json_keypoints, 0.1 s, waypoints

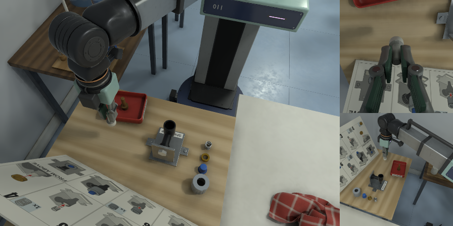R 670 -254 132, 0 0 -100, 0 100 0, 11. Camera 922 -32 617, -52 -13 -84, -28 96 2
{"arm": {"points": [669.5, -253.6, 252.2, 669.5, -269.5, 132.2, 669.6, -238.2, 132.1]}}

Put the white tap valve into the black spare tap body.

{"arm": {"points": [658.7, -183.9, 285.7, 659.2, -198.8, 165.7, 659.1, -169.3, 165.7]}}
